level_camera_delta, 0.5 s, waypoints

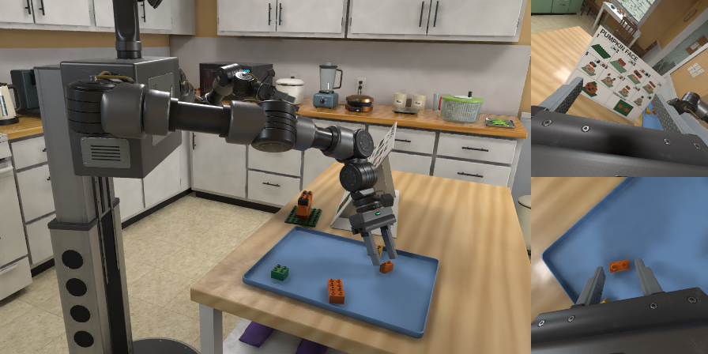R 304 500 887, 30 86 -43, -82 0 -57, 49. L 107 218 1471, 90 28 -34, -21 -40 -89, 110. Camera 537, 1 32 95, 100 -2 0

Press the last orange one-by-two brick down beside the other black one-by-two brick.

R500513501500500500460 L499500500500501500500
